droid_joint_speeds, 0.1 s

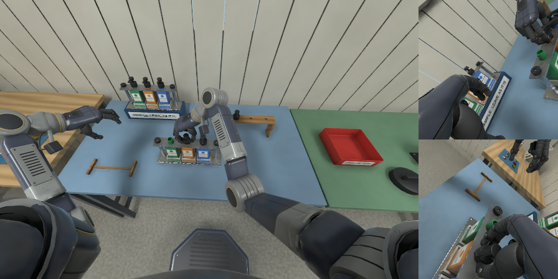R joints -33 49 11 66 25 -96 -59, 492 124 147, 0 0 -100, 0 100 0, 27, tips 15 23 125, 24 65 126, 7 66 126, -10 40 66, -21 39 60. L joints 69 41 -25 92 71 -95 -58, 471 413 226, 34 -8 -94, -73 61 -31, 70, tips 15 -4 124, 24 -89 126, 6 -89 125, -10 -40 66, -21 -39 60. Torso joints 609. Base. Camera 108 6 662, 60 3 -80, 5 -100 0

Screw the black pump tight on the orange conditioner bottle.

[0.00, 0.00, 0.00, 0.00, 0.00, 0.00, 0.00, 0.89, 0.018, 0.132, -0.047, -0.007, -0.050, -0.021, 0.001, -0.051, -0.026, 0.000, 0.000, -0.026, 0.000, 0.000, -0.020, 0.00, 0.00, 0.00, 0.00, 0.00, 0.00, 0.00, 0.27, 0.000, 0.000, 0.000, 0.000, 0.000, 0.000, 0.000, 0.000, 0.000, 0.000, 0.000, 0.000, 0.000, 0.000, 0.000, 0.000, 0.000, 0.000, 0.00]
